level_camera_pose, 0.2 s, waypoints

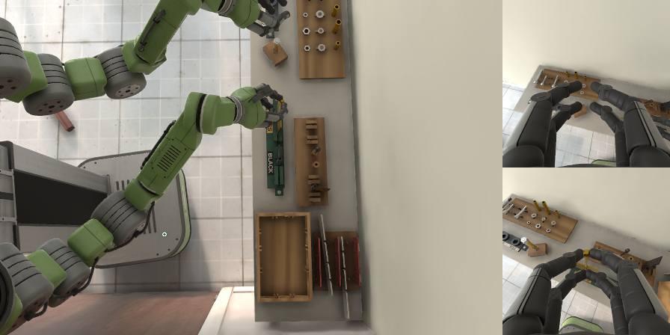R 58 1064 301, 62 73 27, 44 -4 -90, 5, tips 18 -9 146, 18 11 147, -18 4 145, -18 -5 145. L 57 940 479, 71 69 17, 22 1 -98, 11, tips 18 13 146, 18 -14 147, -18 -14 146, -18 14 146. Camera 1261, 0 99 14, 100 0 0
R514766325562573527544496410005t500500500i500500500m500500500r500500500 L514735370571569517522501402011t500500500i500500500m500500500r500500500

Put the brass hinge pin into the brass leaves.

R514767325562573527544496410001t500530481i500456468m500462470r500538471
